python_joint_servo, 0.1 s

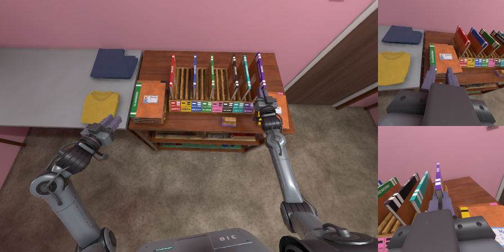R joints -6 23 6 97 3 -10 23, 600 -450 179, 98 -17 -10, -17 -99 0, 12. L joints -5 13 26 129 -68 -37 47, 495 273 255, 83 -34 -44, -37 -93 0, 28. Torso joints 462. Base. Camera 215 -8 789, 36 -5 -93, -14 -99 0
right.servo_j([-0.112, 0.393, 0.113, 1.695, 0.049, -0.182, 0.401])
right.gripper.move(0.012)
left.servo_j([-0.094, 0.219, 0.446, 2.247, -1.180, -0.640, 0.825])
left.gripper.move(0.028)
torso.move(0.462)
base.move(0.000, 0.000, 0.000)

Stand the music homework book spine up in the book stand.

right.servo_j([-0.078, 0.387, 0.094, 1.621, 0.044, -0.161, 0.393])
right.gripper.move(0.000)
left.servo_j([-0.094, 0.217, 0.444, 2.246, -1.179, -0.641, 0.823])
